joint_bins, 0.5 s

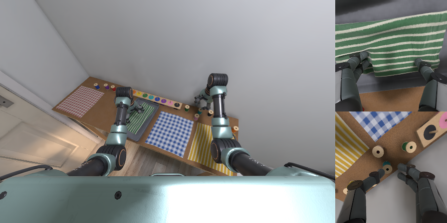R joints 27 0 89 5 -109 -33, 568 -219 102, 12 8 -99, 81 56 14, 28, tips 0 -23 146, 12 22 147, -12 22 147. L joints 22 -1 81 -1 -103 -38, 537 225 21, 1 -1 -100, -79 61 -1, 103, tips 0 62 145, 12 -58 147, -12 -58 147. Torso joints 725. Base. Head 0 56. Camera 124 0 694, 56 0 -83, 0 -100 0

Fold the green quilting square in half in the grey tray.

128 128 128 128 128 128 56 128 128 128 128 128 128 128 128 128 128 126 128 125 129 113 203 128 127 127 128 128 128 128 128 128 128 128 128 128 128 128
